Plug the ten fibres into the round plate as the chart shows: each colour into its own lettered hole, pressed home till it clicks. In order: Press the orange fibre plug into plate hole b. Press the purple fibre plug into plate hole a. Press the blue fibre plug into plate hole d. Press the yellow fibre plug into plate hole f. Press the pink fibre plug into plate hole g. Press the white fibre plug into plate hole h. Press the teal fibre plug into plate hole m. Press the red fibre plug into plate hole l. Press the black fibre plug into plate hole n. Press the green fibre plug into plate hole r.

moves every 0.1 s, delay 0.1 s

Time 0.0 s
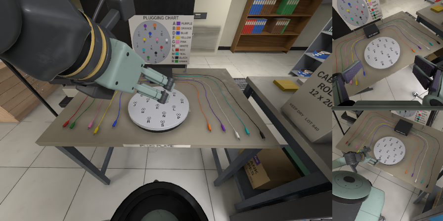C544 R487537312524568569588515454120e410554237

hold
B496503500
B487511500
B477521500
B472526501
B473524501
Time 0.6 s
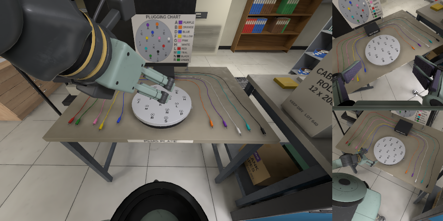C544 R487537312524568569588515455120e412554239

B480518500
B491508500
hold
hold
hold
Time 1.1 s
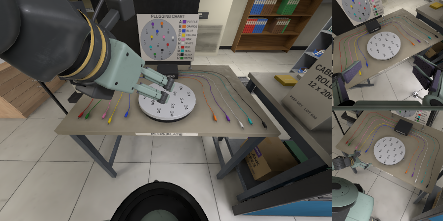C544 R487538312524568569588515454120e410554237

hold
hold
hold
R502506508499500500460
R503512517498499501460
R505519527494497502460
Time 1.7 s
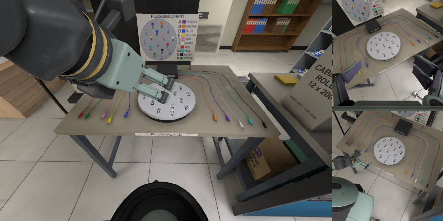C544 R487538313524568569588515454119e410554238

R507524534491495502460
R509528538489494503460
R510530541489493503460
R512529539489493503460e512475542
R516529538488493502460e512489562
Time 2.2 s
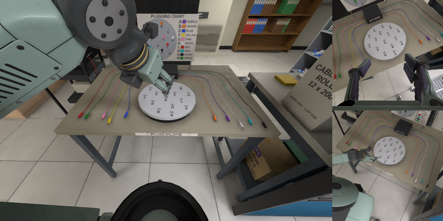C544 R491552332515580558591512460079e414541249

R522529535488493502460e514501573
R528528532488493502463e520507577
R534526527489493502500e527503570
R539525522489493502500e533502563
R543523518488493501500e538502558
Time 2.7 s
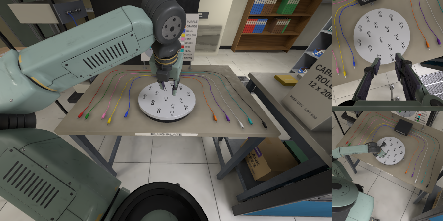C544 R505568350505592538595507470033e425539287

R545520514488493501500e541497548
R548518509488493501500e544492541
R550516505488493500500e545494536
R549515503488493500500e545498533
R549516503488493500500
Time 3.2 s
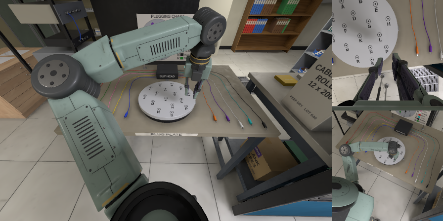C544 R530578357499599516598504482024e449538313

R548518503488493499500
R547521503489492498500
R542523503490493499500
R535523502492495499500
R525522501
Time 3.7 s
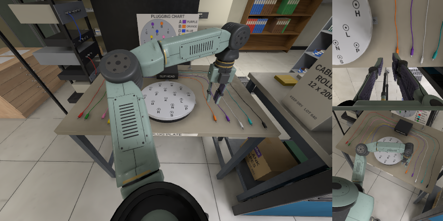C544 R555589358498600493600501495024e474542327

R514518501499499499500
R507513501
R503509500
hold
R500501500
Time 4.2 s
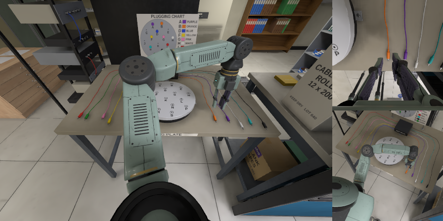C544 R563598358499599489600501498024e480546331

hold
hold
hold
R500512500
R501523500500501500500
R501527500
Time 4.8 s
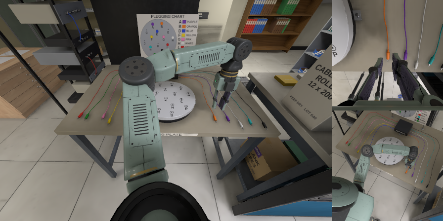C544 R563600359500599489600500498024e480548331

R501525500501501500500
R500521500
R500517500
R500512500
R500510500
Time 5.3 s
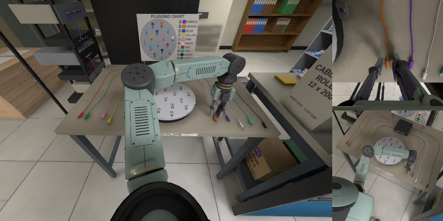C544 R563613358499599490600500497024e479553333

R500507500
R500504500
R500504500499500500500
R499504500499500500477
hold
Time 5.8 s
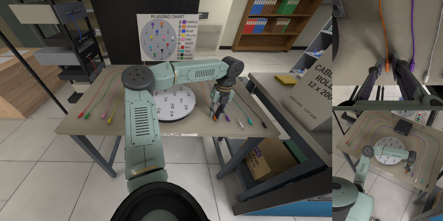C544 R564615359500600490600500497023e479554333

hold
hold
hold
hold
hold
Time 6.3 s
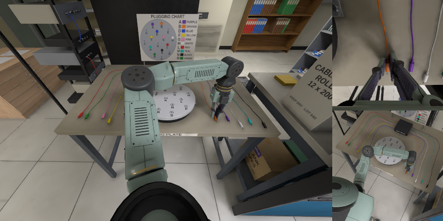C544 R564615359501600490600499496011e479554333

hold
hold
hold
R497493501500500501500
R496482503501501501500
R494472507507503500500
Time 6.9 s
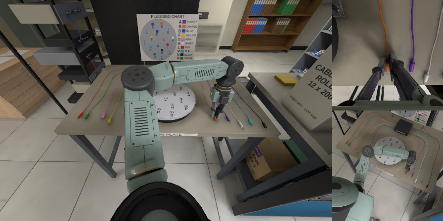C544 R563615359500600490600500496011e478554333

R491469510513504500500
R487471514516505499500e482487490
R483474518517506498500e477500493
R480480521516506498500e474502492
R479482524517506498500
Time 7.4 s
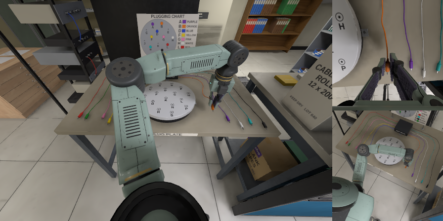C544 R557599365502599513599500488011e471547329

R478485524518507497500
R478489524518507496500
R477492525517506496500
R476492526517506496500
R475493526517506495500
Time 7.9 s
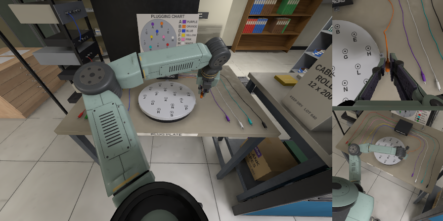C544 R545592379511589544597499476011e454547321

R475494525517506494500
R476495525517507494500
R476495526517507494500
R477495525516506493500
R476495525516506493500
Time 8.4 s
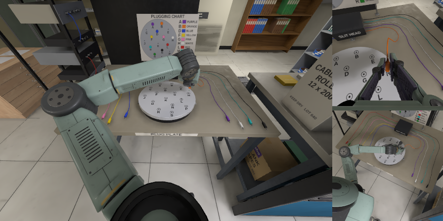C544 R532588393527569567593499463011e436557311

R475496525517506493500
R475497525517506492500
R476498525516506491500
R477500525515507491500
R479503522514506492500
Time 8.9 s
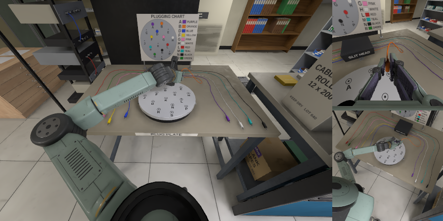C544 R519586407544542580588498452011e424576301

R479506520512505493500
R484510516508503495500
R488513511504501497500e500509498
R493512506e500505499
R497508503501500499500e499503498
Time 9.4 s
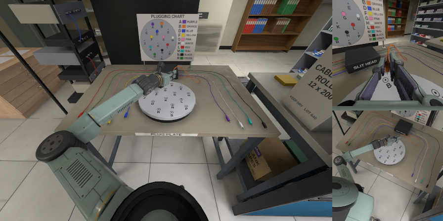C544 R510590417554521581583498445011e421588296

Re501502501
R500502500
hold
hold
hold
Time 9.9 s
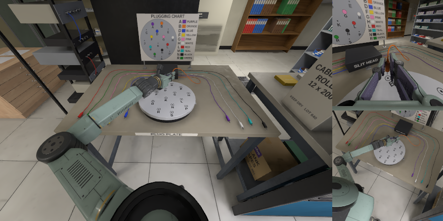C544 R509593418554520581583498445011e421589296

R500502499
R500504499
R500505498
R500505498
R500505499
R500505500
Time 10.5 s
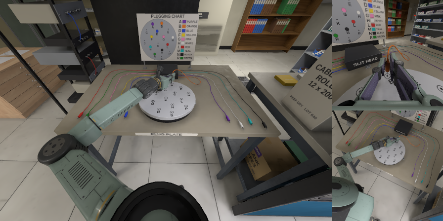C544 R509594417554520581583498445011e421591295

R500504500
R500504500
R499505499
R498506498
R498508497499500501500
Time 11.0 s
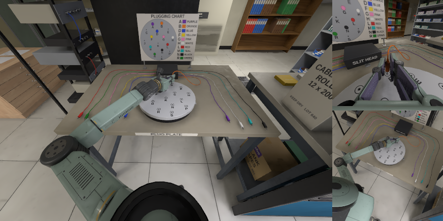C544 R509597417555520581583498445011e421594295

R499510498
R500511499
R500511500
R500512500
R500512500
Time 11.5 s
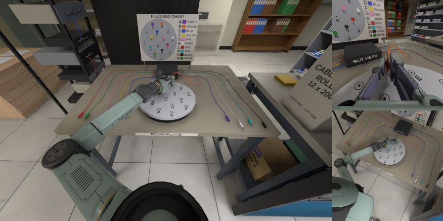C544 R508599416555519582583499445011e421596294

hold
hold
R500505500
R500501500
R500500500
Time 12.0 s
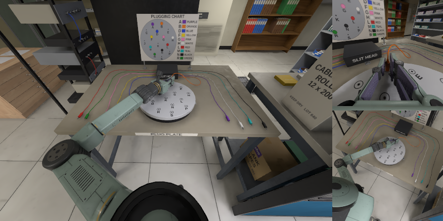C544 R508600416555519582583499445011e421597294

R500499500
hold
hold
R499499499500500500513
hold
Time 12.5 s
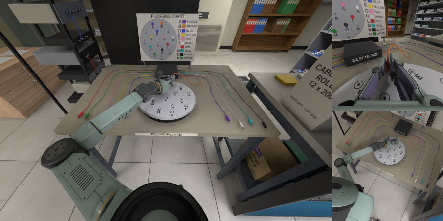C544 R508599416554521581583498445011e421595294

hold
hold
hold
hold
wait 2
R496494494
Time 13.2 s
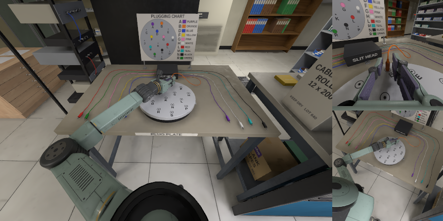C544 R508599416554521581583498445024e421595294

R493486487499500501500
R498478483494498504500e493474495
R507476482489495506500e498463504
R519482480486494508500
R527491478485494509500
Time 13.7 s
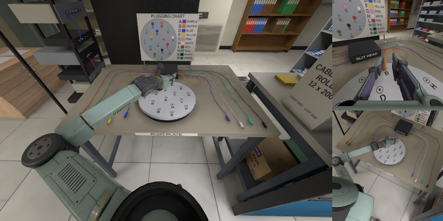C544 R509590408548533581586498449024e418585292

R531497478484494509500
R532499477484493508500
R533501476484493508500
R532502478484494507500
R533502478483494507500
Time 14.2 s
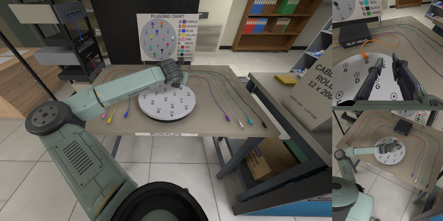C544 R526589395531562572592499461024e427564304

R532503478483493507500
R533502477483494506500
R533502477483494505500
R532502477483493505500
R533502476482493505500e544492524
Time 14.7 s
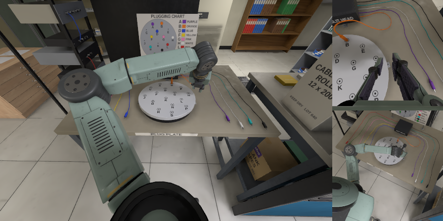C544 R543590383515585551596499473024e447549318

R532502477482494505500e543504525
R533503477482494504500e544504522
R533504477483494503500
R533504476483494503500
R532505478483494502500
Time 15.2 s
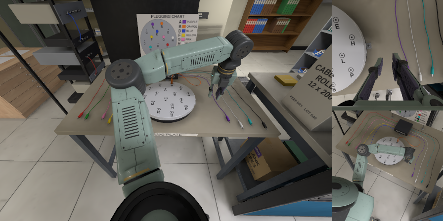C544 R561592369503598521599500485024e472548330

R532508478483494502500e539502508
R529511480484494501500e533504506
R525512482486495500500
R519514486491497500500
R513516491496498500500
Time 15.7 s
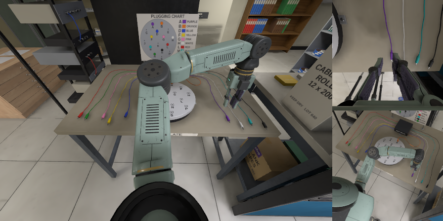C544 R577597358500600492600500495024e492550334

R508513495
R503508498500500500500
R501504499
R500502500
hold
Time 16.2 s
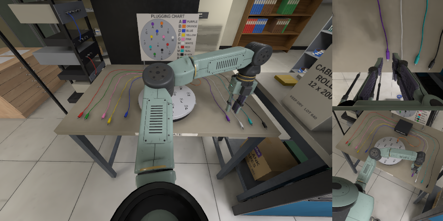C544 R580602356499599490600500497024e495553335

hold
hold
R500508502500499500500
R500515504500498500500
R500518504500498500500
R500518504500498500500
